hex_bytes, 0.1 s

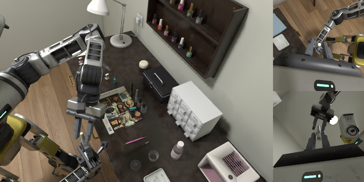R -151 645 298, 0 -100 0, -63 0 78, 19. L -151 580 298, -17 82 -55, -96 0 29, 29. Camera 889, 4 75 66, 100 -5 0

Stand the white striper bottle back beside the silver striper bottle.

800800800800800800FFF800800800800800800BD0
